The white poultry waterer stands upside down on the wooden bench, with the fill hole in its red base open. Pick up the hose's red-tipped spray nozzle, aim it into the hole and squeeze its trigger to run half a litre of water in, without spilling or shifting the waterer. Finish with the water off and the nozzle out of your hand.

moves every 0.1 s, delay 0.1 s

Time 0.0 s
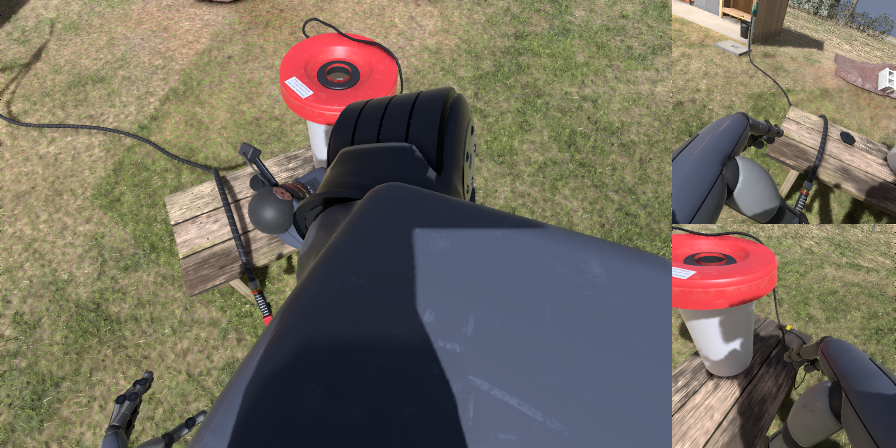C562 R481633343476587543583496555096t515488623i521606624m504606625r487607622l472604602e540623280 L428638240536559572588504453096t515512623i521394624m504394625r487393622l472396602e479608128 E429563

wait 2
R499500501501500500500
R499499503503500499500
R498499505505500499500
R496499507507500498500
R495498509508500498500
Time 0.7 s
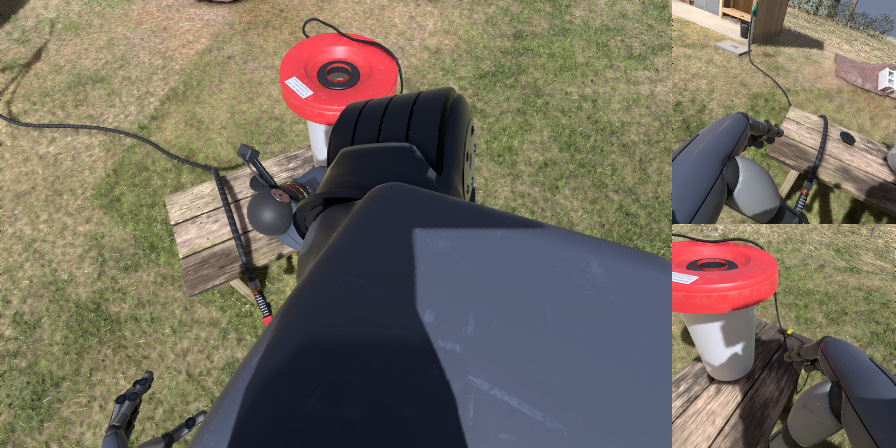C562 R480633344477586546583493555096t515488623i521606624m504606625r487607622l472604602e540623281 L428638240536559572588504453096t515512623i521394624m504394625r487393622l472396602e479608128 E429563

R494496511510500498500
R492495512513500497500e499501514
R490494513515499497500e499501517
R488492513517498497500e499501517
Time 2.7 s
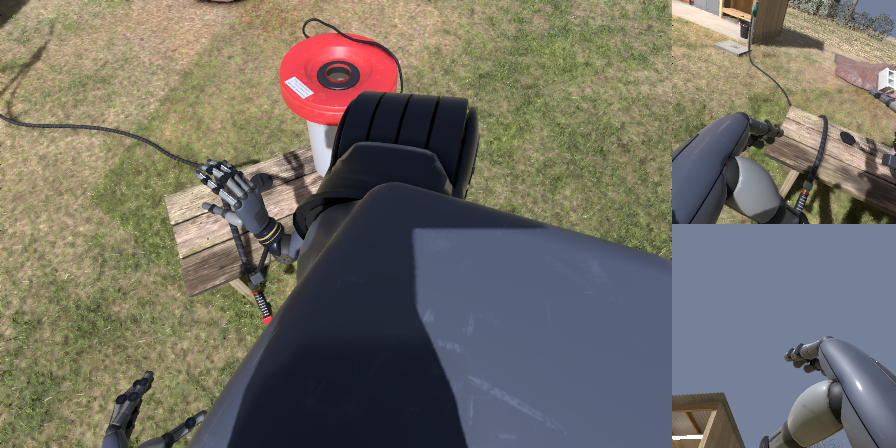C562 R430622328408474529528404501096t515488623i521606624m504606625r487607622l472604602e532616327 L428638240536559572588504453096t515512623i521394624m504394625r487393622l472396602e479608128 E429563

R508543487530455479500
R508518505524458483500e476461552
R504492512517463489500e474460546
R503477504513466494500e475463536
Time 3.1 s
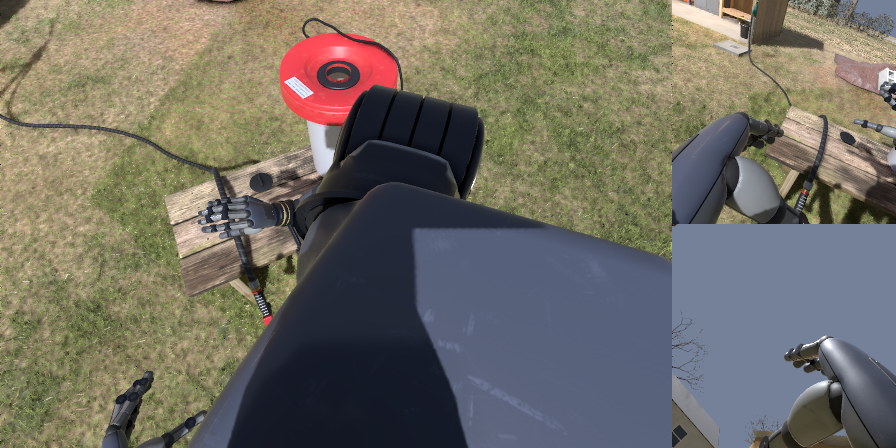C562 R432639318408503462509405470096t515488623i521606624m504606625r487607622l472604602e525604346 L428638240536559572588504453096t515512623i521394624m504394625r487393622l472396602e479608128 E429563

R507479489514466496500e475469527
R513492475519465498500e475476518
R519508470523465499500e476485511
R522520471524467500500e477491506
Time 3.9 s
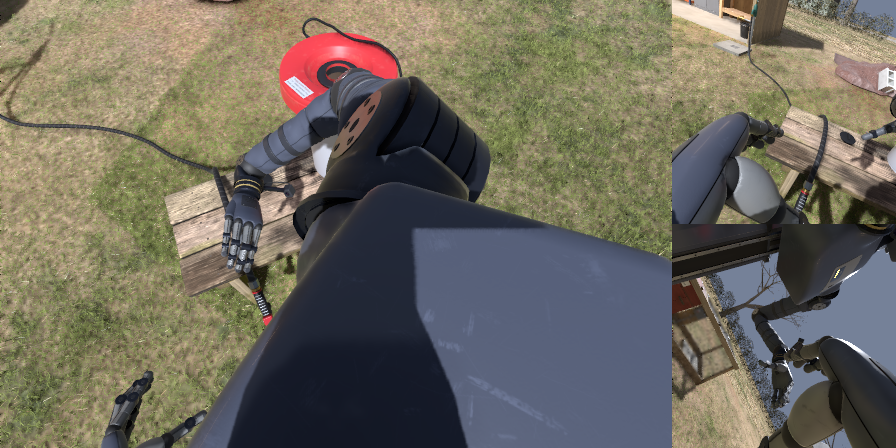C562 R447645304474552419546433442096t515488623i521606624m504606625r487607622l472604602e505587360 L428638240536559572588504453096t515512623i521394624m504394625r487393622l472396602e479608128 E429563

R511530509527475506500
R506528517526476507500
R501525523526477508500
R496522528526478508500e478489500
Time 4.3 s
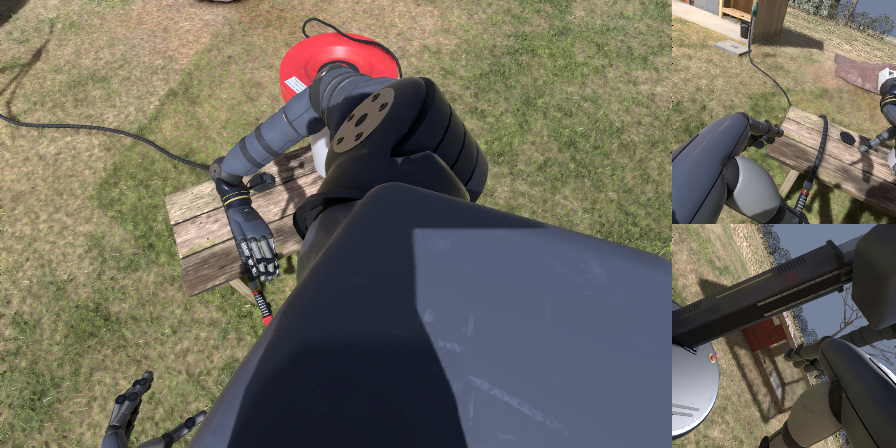C562 R453659308495579439573461444096t515488623i521606624m504606625r487607622l472604602e496585360 L428638240536559572588504453096t515512623i521394624m504394625r487393622l472396602e479608128 E429563

R491518532526479509500
R486513535525480509500
R483509535524481509500
R480505536523482510500
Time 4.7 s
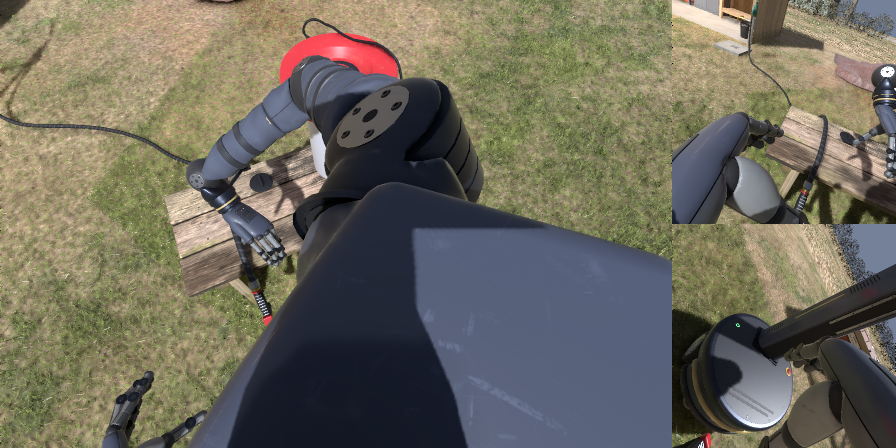C562 R449668322498596471592490461096t515488623i521606624m504606625r487607622l472604602e488581360 L428638240536559572588504453096t515512623i521394624m504394625r487393622l472396602e479608128 E429563

R477501534522483510500
R476498532520484510500
R476496529519485509500
R476495527517485509500
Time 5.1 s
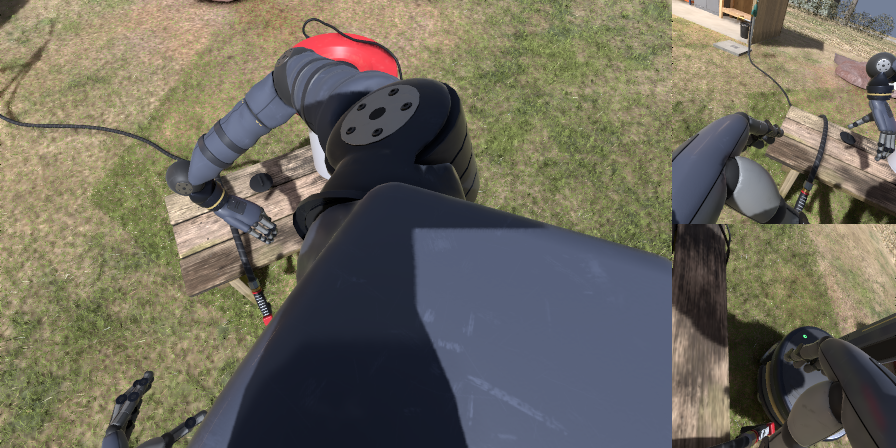C562 R440669338487599501598513486096t515488623i521606624m504606625r487607622l472604602e482578360 L428638240536559572588504453096t515512623i521394624m504394625r487393622l472396602e479608128 E429563

R476494523516486508500
R478493520514487507500
R479492517512488507500
R481492514511489507500
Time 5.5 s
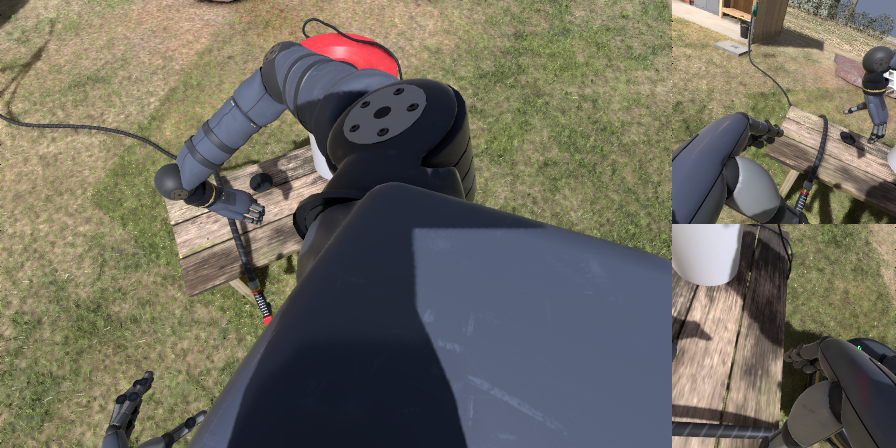C562 R429667349473594520596525511096t515488623i521606624m504606625r487607622l472604602e478575359 L428638240536559572588504453096t515512623i521394624m504394625r487393622l472396602e479608128 E429563

R482493511510490506500
R484493510509491504500
R486493508507492504500
R490494506506494503500
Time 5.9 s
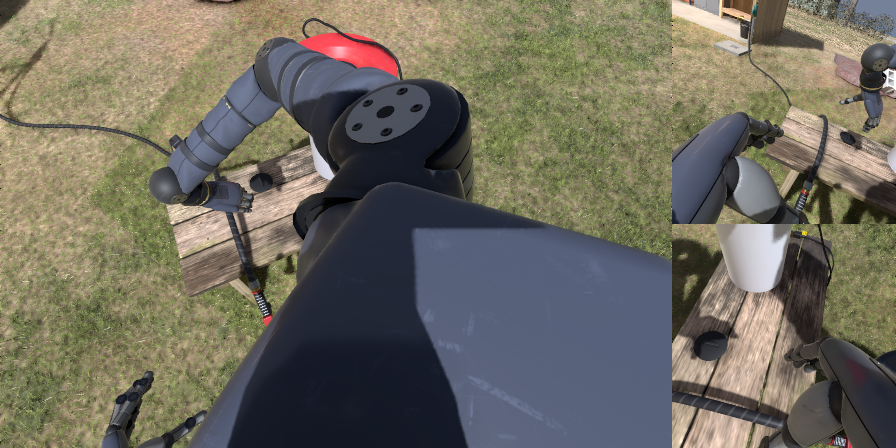C562 R420663355462588528591530530096t515488623i521606624m504606625r487607622l472604602e476573359 L428638240536559572588504453096t515512623i521394624m504394625r487393622l472396602e479608128 E429563

R492495505505495502500
R493496503503497502500
R496498501502498501500
R499499500501499501500
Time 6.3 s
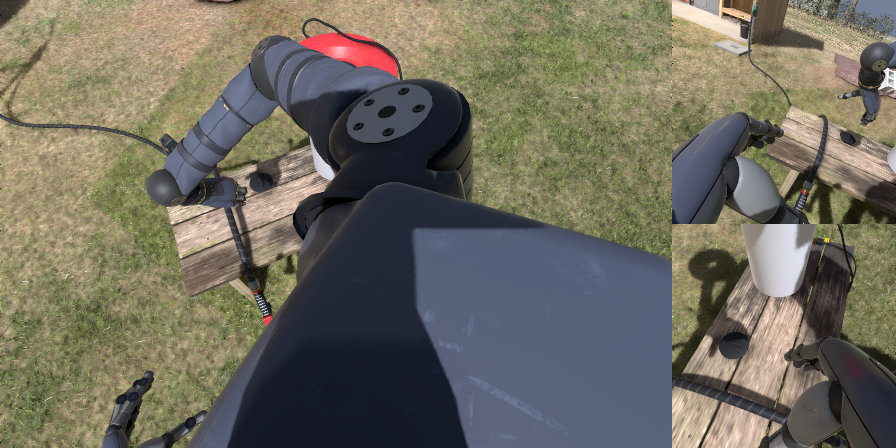C562 R416661357456584531587531539096t515488623i521606624m504606625r487607622l472604602e475573358 L428638240536559572588504453096t515512623i521394624m504394625r487393622l472396602e479608128 E429563

R500500500
hold
hold
hold
R500502500 L500502500
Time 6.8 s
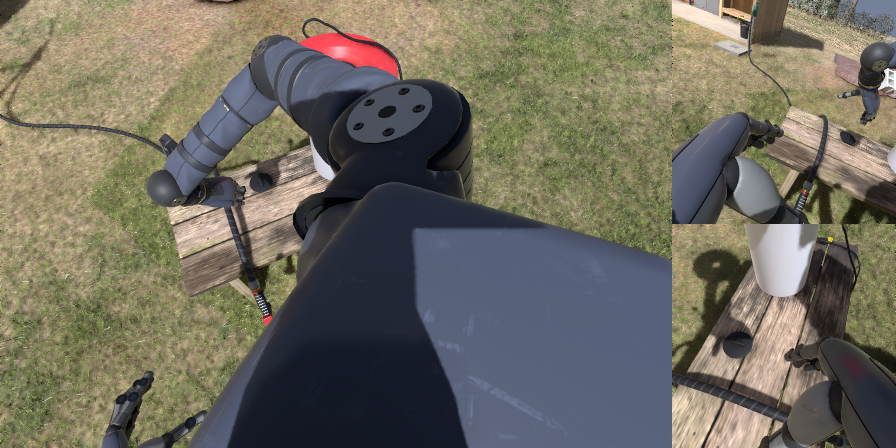C562 R416661358455584531586531540096t515488623i521606624m504606625r487607622l472604602e475573358 L428638240536559572588504453096t515512623i521394624m504394625r487393622l472396602e479608128 E429563

R500508500e498505500 L500508500e500508500
R500515500e498513500 L500515500e500517500
R500521500e499520500 L500521500e500522500
R500525500e499524499 L500525500e500522500
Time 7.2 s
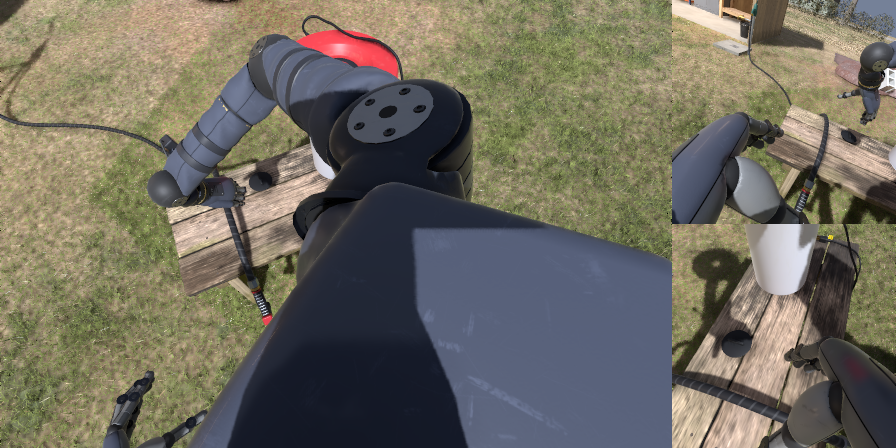C562 R416661358455584531586531540096t515488623i521606624m504606625r487607622l472604602e474572358 L428639240536559572588504453096t515512623i521394624m504394625r487393622l472396602e479608128 E429563

R500525500e499524499 L500526500e500521500
R500522500e500522499 L500523500e500520500
R500520500e500520500 L500520500e500519500
R500519500e500519500 L500518500e500520500
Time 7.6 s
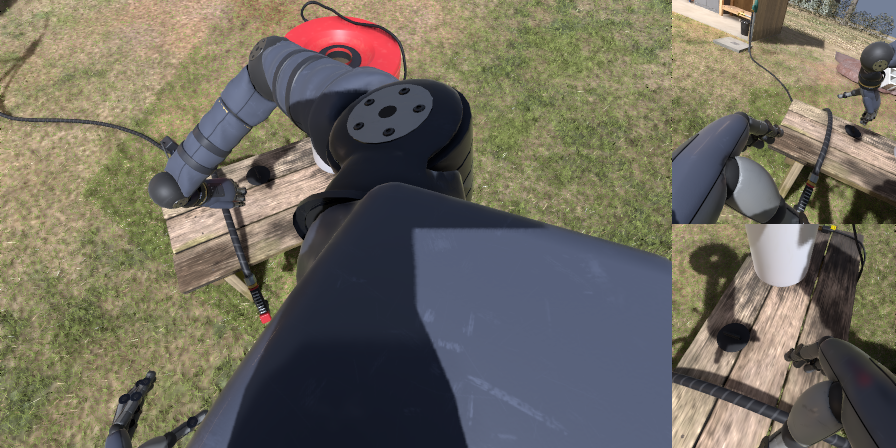C562 R416662358455584531586531540096t515488623i521606624m504606625r487607622l472604602e474573358 L428640240536559572588504453096t515512623i521394624m504394625r487393622l472396602e479608128 E429563

R500520500e500520500 L500519500e500520500
R500519500e500520500 L500519500e500520500
R500520500e500520500 L500520500e500520500
R500519500e500519500 L500519500e500520500
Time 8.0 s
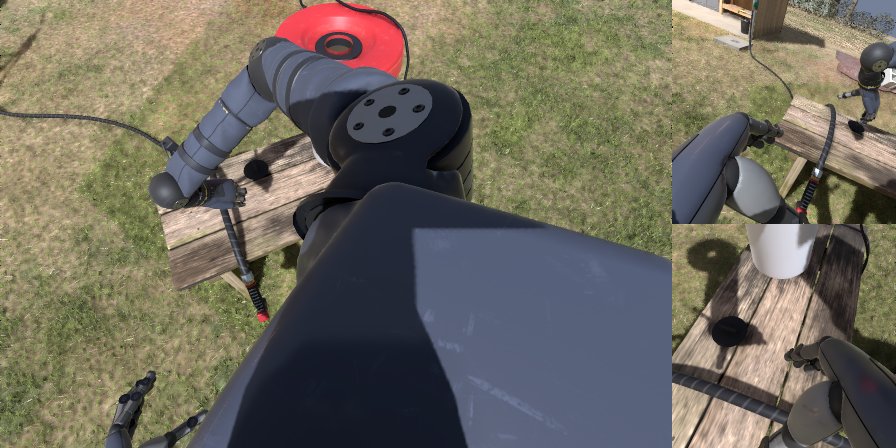C562 R416663358455584531586531540096t515488623i521606624m504606625r487607622l472604602e474573358 L428640240536559572588504453096t515512623i521394624m504394625r487393622l472396602e479608128 E429563

R500519500e500519500 L500519500e500520500
R500517500e501519501 L500517500e500520500
R501512500e502516502 L500513500e501519500
R500505500 Le501511500
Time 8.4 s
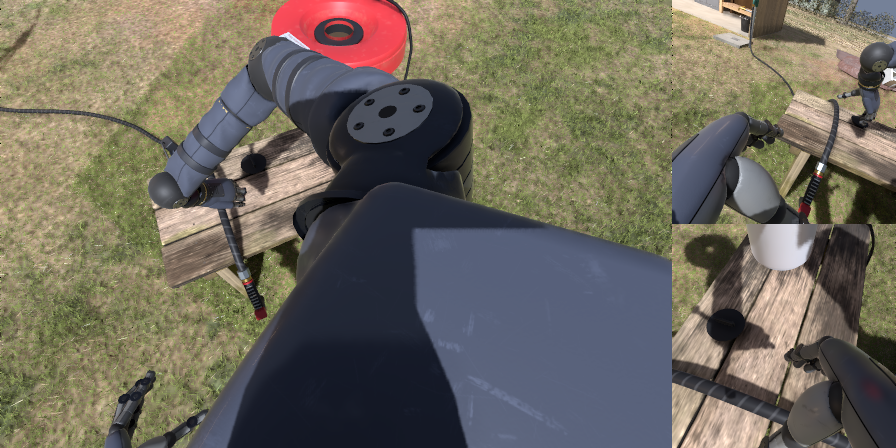C562 R416662358455584531586531540096t515488623i521606624m504606625r487607622l472604602e474573358 L428640240536559572588504453096t515512623i521394624m504394625r487393622l472396602e479608128 E429563

hold
R500500500
hold
L500501500
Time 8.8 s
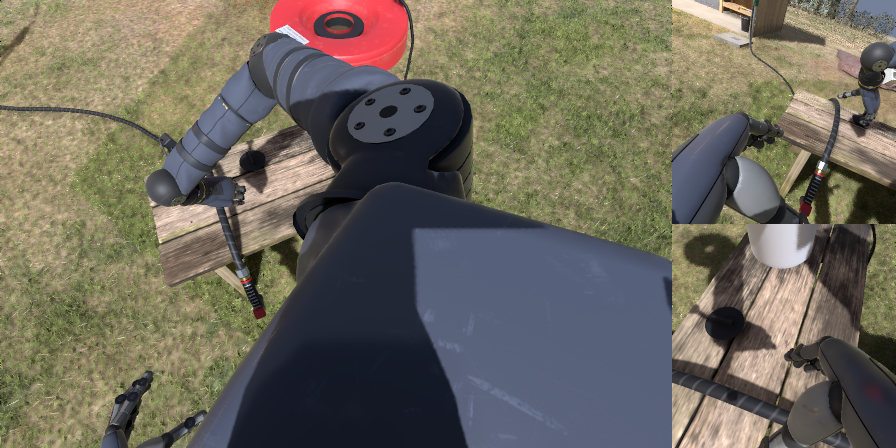C562 R416660358455584531586531540096t515488623i521606624m504606625r487607622l472604602e474572359 L428638240536559572588504453096t515512623i521394624m504394625r487393622l472396602e479608128 E429563

R500501500t500503501i500497501m500497500r500497500l500498501
R498505501t500511501i500489501m500488500r500488500l500491504
R495510503t500512501i500489501m500488500r500488500l500492504
R490518506499499499500t500512500i500488500m500488500r500489500
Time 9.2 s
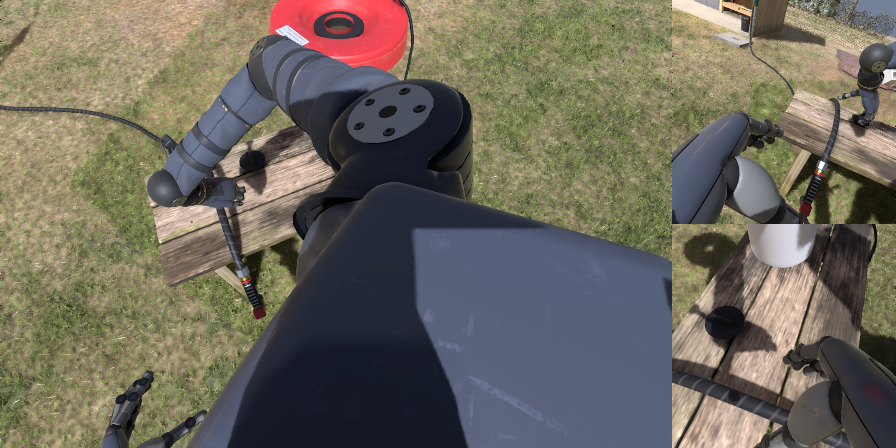C562 R415662358455584531586531540088t515495625i521597626m504599625r488599622l472599605e474572358 L428638240536559572588504453096t515512623i521394624m504394625r487393622l472396602e479608128 E429563

R487524508t500511500i500489500m500488500r500488500l501493503
R485529509i500494500m500493500r500494500l501490503
R485531509500499500500t500511500i500496500r500494500
R485528509t500502500m500498500r500498500
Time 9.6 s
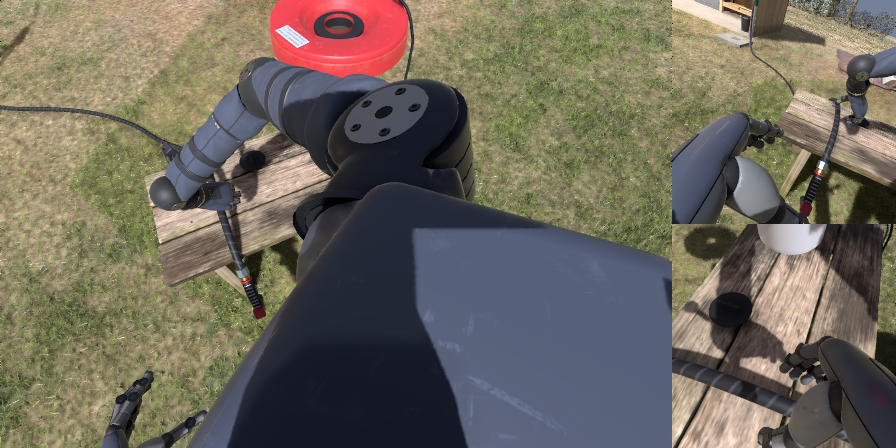C562 R410673361456585530586531540064t515508625i521586626m504586625r488587622l473589609e469578353 L428638240536559572588504453096t515512623i521394624m504394625r487393622l472396602e479608128 E429563

R487524508t500503500i500490500m500492500r500494500l500495500
R490520507t500503500m500495500
R492516505i500496500m500495500r500495500l500496500
R494512504t500504500i500498500m500496500r500495500l500496500
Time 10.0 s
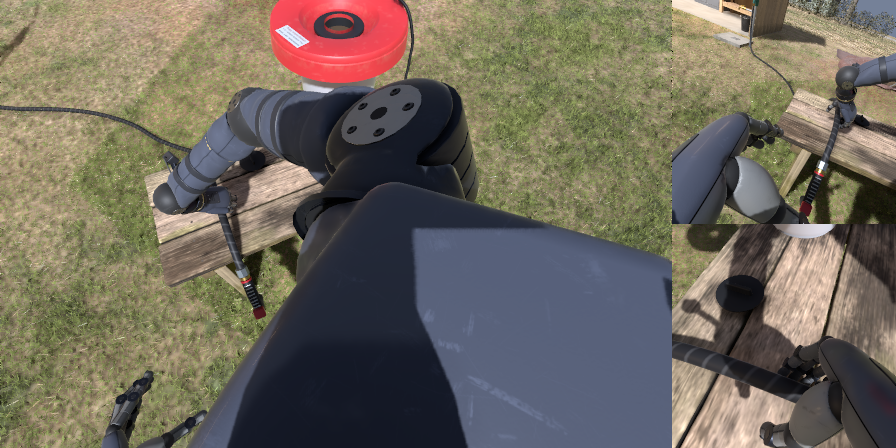C562 R404683365456585530586531541051t515513625i521577626m504581625r488581622l473582609e464585345 L428638240536559572588504453096t515512623i521394624m504394625r487393622l472396602e479608128 E429563

R496508503t500504500m500496500
R498504502t501515498i500490499m500496499
Rt500501500i500499500m500499500
Rt500498500
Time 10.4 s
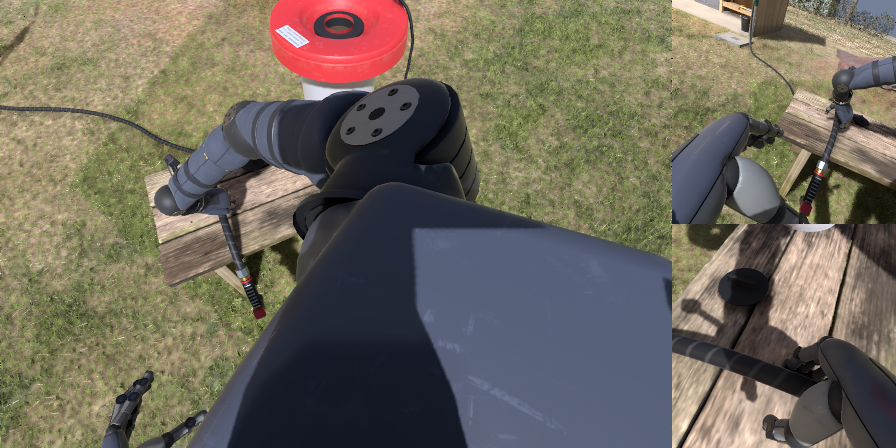C562 R403686366456585530586531541037t516522624i521572625m504576625r488577622l473579609e462588341 L428638240536559572588504453096t515512623i521394624m504394625r487393622l472396602e479608128 E429563

hold
Rt500503500i500496500m500497500r500496500l500497500
Ri500494500m500495500r500495500l500495500
Ri500494500m500495500r500495500
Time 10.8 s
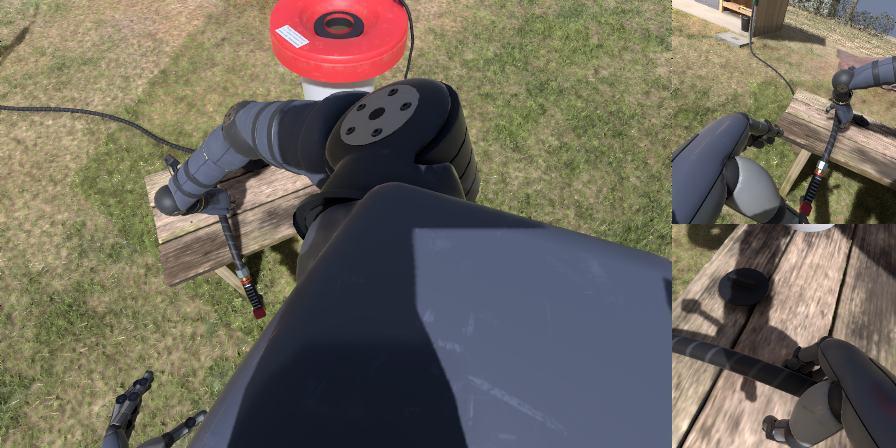C562 R403686366456585530586531541039t515520624i521573626m504575625r488575622l473577609e462588341 L428638240536559572588504453096t515512623i521394624m504394625r487393622l472396602e479608128 E429563

Rt500504500i500494500m500495500r500495500l500495500
Ri500494500m500495500r500495500l500495500
Rt499504500i500494500m500495500r500495500l500495500
Rt499504500i500494500m500495500r500495500l500495500
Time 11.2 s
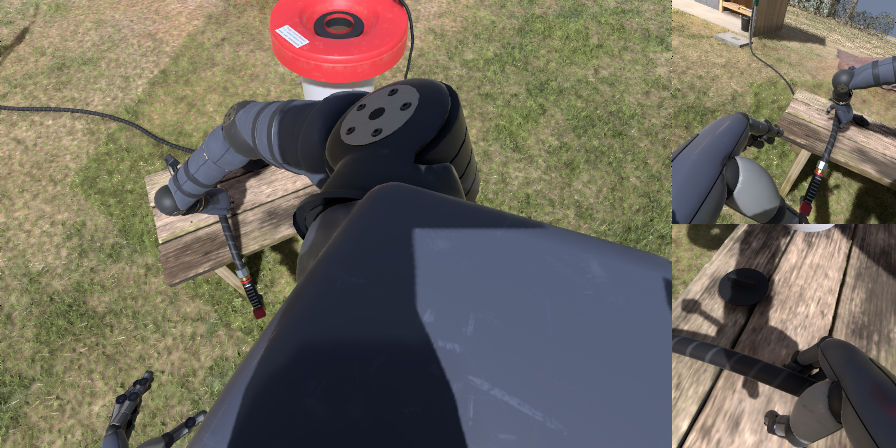C562 R403686366456585530586531541028t516524624i521566626m504568625r488568622l473571609e462588341 L428638240536559572588504453096t515512623i521394624m504394625r487393622l472396602e479608128 E429563

Rt500504500i500493500m500495500r500495500l500495500
Rt500504500i500493499m500495500r500495500l500495500
Rt500504500i500492499m500495500r500495500l500495500
Rt500504500i500492499m500495500r500495500l500495500
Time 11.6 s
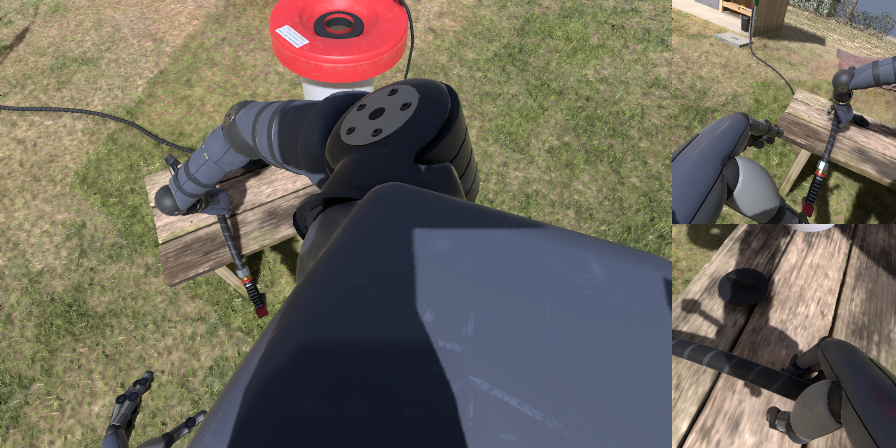C562 R403686366456585530586531541017t515529624i521560626m504562625r488562622l473565609e462588341 L428638240536559572588504453096t515512623i521394624m504394625r487393622l472396602e479608128 E429563

Rt500504500i500493499m500495500r500495500l500495500
Rt500505500i500499499m500495500r500494500l500495500
Rt500505500i500500499m500495500r500494500l500495500
Rt500505500m500495500r500494500l500495500
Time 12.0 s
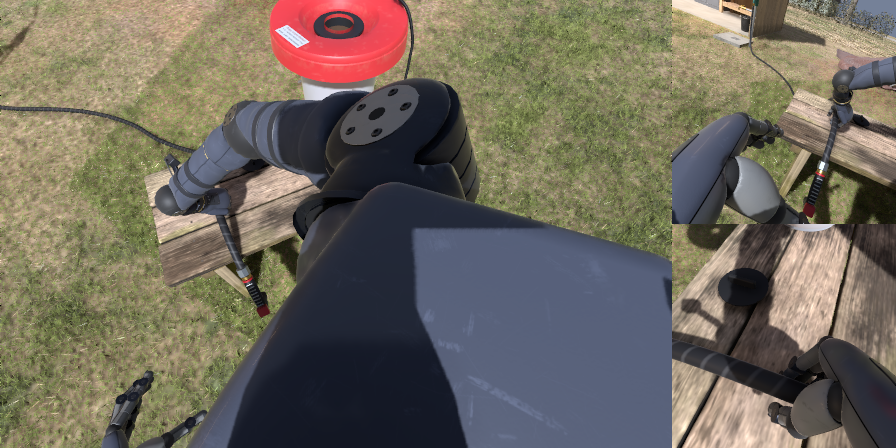C562 R403686366456585530586531541008t515534624i521557626m504556626r488555622l473558609e462588341 L428638240536559572588504453096t515512623i521394624m504394625r487393622l472396602e479608128 E429563

Rt500505500m500495500r500494500l500495500
Rt500505500m500494500r500494500l500494500
Rt500505500m500495500l501496500
Rt500508498i499496499m500498499r500499499l502497499
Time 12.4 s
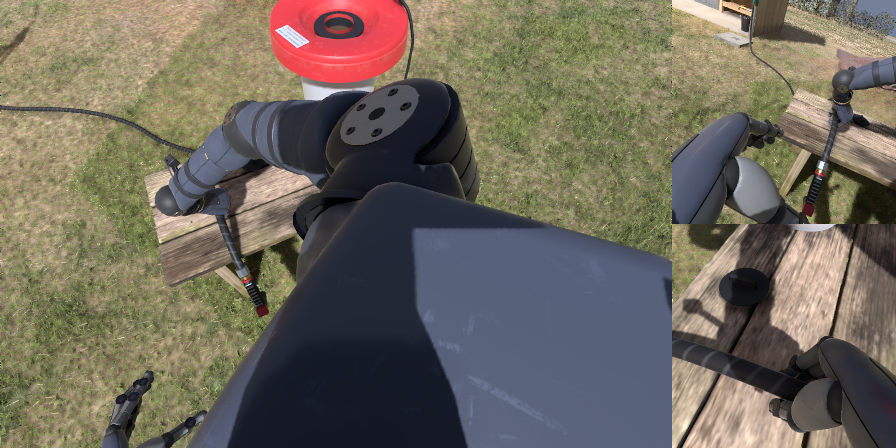C562 R403686366455584530586531542000t515538625i521557625m504549626r488548622l470555610e462588341 L428638240536559572588504453096t515512623i521394624m504394625r487393622l472396602e479608128 E429563

Rt503527488i499485495m500494496r500499499l503496498
Rt506542475i498476489m501490493l502495498
Rt507546470i498474487m501488493l501497499
Rm501491494
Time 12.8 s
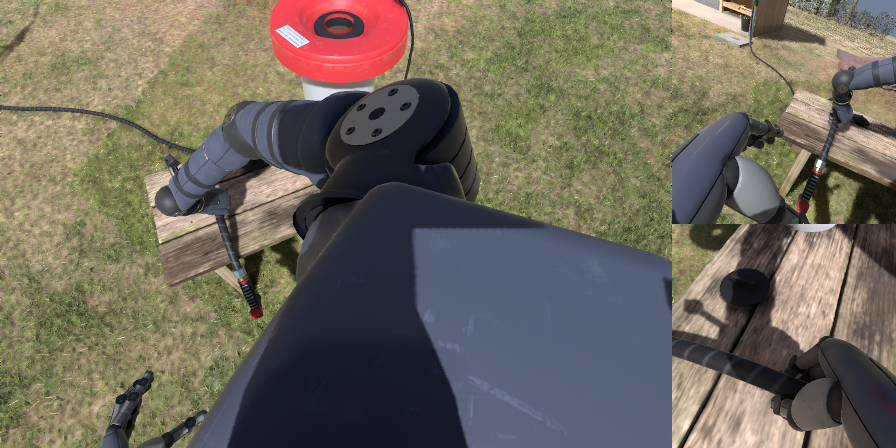C562 R403686366455584530586531542000t516543623i522554624m504544622r488547621l471552609e462588340 L428638240536559572588504453096t515512623i521394624m504394625r487393622l472396602e479608128 E429563

Rt506541473i497477489m501493496
Ri498478490
hold
hold
R502496496498501499500
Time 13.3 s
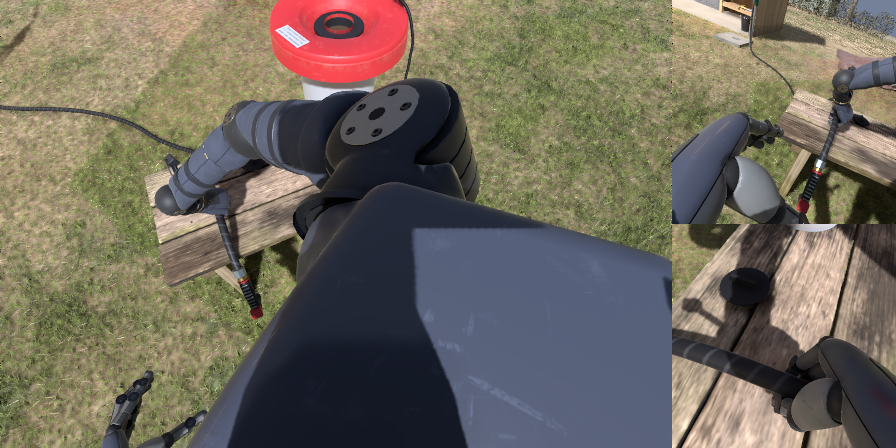C562 R403686366455585529586531542000t516544623i521553623m505541622r488547621l470552609e462588341 L428638240536559572588504453096t515512623i521394624m504394625r487393622l472396602e479608128 E429563

R503493493497501499500
R505490489495501498500
R507486485493501497500
R508481481491501496500l503497499
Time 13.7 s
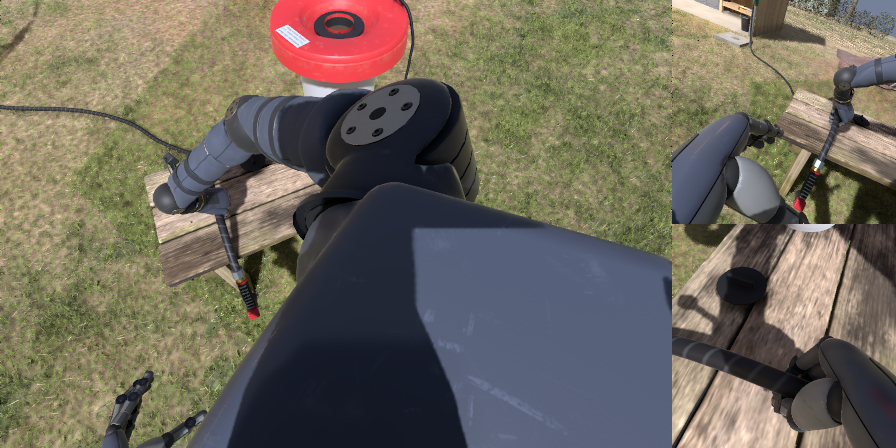C562 R404684364457586527586531541000t516544623i520553624m505541622r488547621l470554609e463586343 L428638240536559572588504453096t515512623i521394624m504394625r487393622l472396602e479608128 E429563

R509479479490501495500
R509477479489500494500
R508473481489498494500l502497499
R508467483489495495500
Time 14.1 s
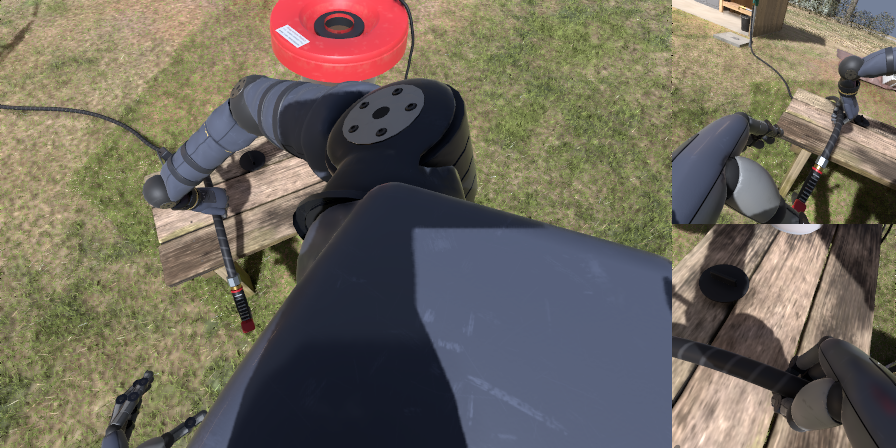C562 R407677357462591517588530537000t516544623i520553624m505541621r488547621l471555609e466581348 L428638240536559572588504453096t515512623i521394624m504394625r487393622l472396602e479608128 E429563

R507463485490493495500
R506462487491492495500l503496499
R505463489491492495500
R504470491493494496500
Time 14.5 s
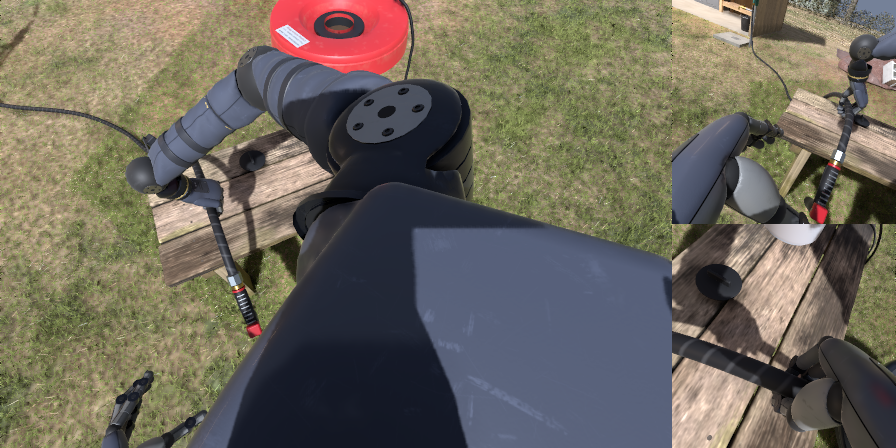C562 R409664351466594503586530542000t516544623i520553624m505541621r488546621l470556609e470573355 L428638240536559572588504453096t515512623i521394624m504394625r487393622l472396602e479608128 E429563

R504479493495496496500l502496499
R503488495
hold
R502495497498499499500
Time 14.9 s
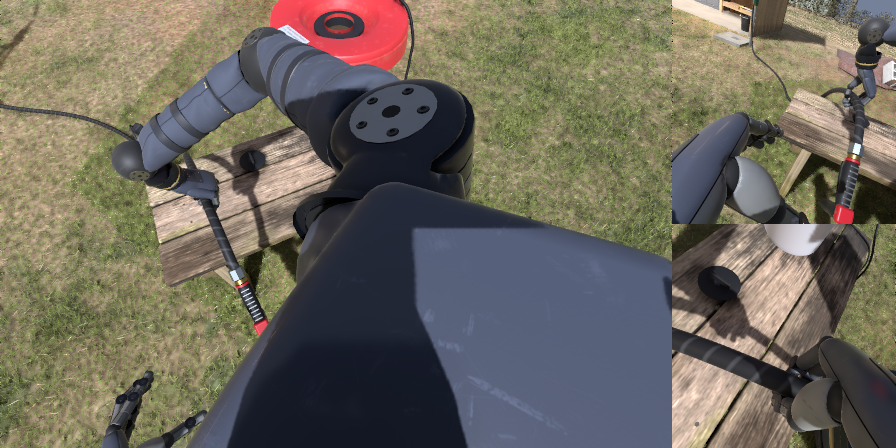C562 R410656349470595496584529545000t516544622i520553624m505541622r488546621l471557610e472569357 L428638240536559572588504453096t515512623i521394624m504394625r487393622l472396602e479608128 E429563

hold
hold
hold
R501496498
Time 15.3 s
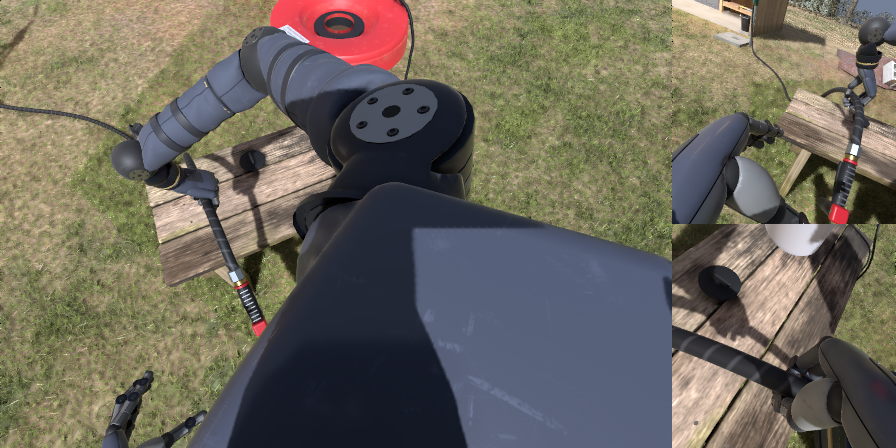C562 R410656349470595495584529546000t516544622i520553624m505541622r488546621l471557610e472569358 L428638240536559572588504453096t515512623i521394624m504394625r487393622l472396602e479608128 E429563

hold
hold
R501493498e499493501 L501496499
R501486497e499487501 L501490499e500491500
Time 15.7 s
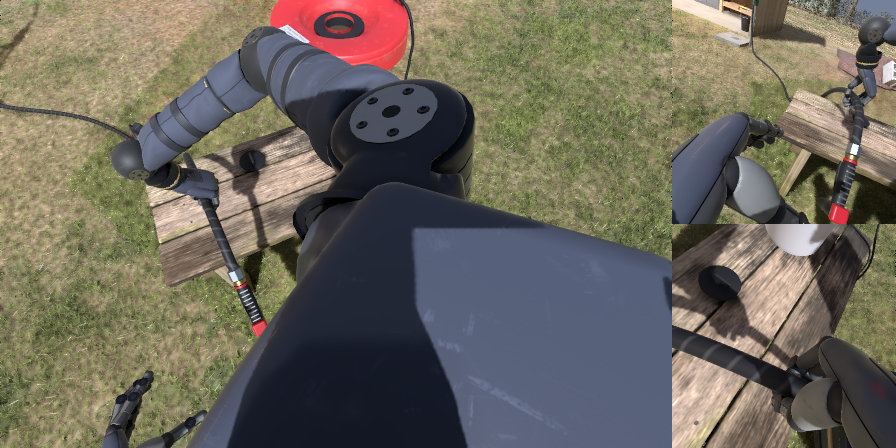C562 R410656349470595495584529546000t516544622i520553624m505541622r488546621l471557610e472569358 L428638240536559572588504453096t515512623i521394624m504394625r487393622l472396602e479608128 E429563

R501478497e500481501 L501483499e500483500
R502473497e501477501 L501477499e500479500
R502470498e502476502 L500474499e500479500
R502472499e502477502 L500476500e500480500
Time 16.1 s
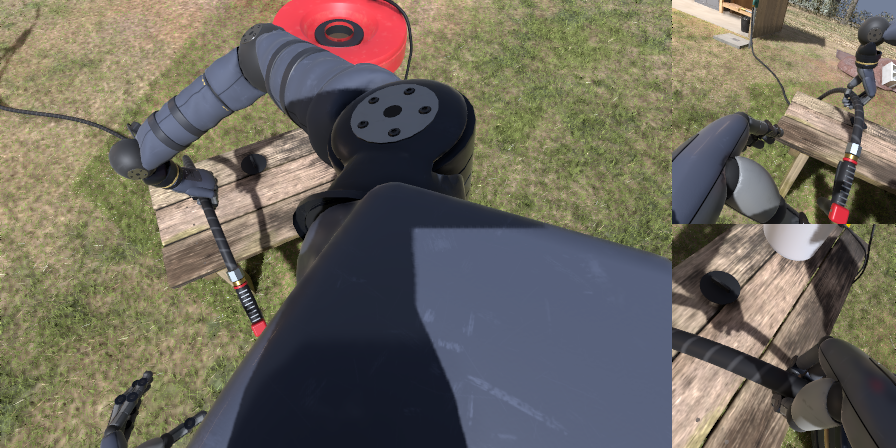C562 R410655349470595495584529546000t516544623i520553624m505541622r488546621l471557610e472568358 L429637239536559572588504453096t515512623i521394624m504394625r487393622l472396602e480608128 E429563

R502475499l502496499e501478501 L501479500e500480500
R502476499e501478501 L501480499e500479500
R502474498e501477501 L501478499e500479500
R502474498e501478501 L501479499e500479500
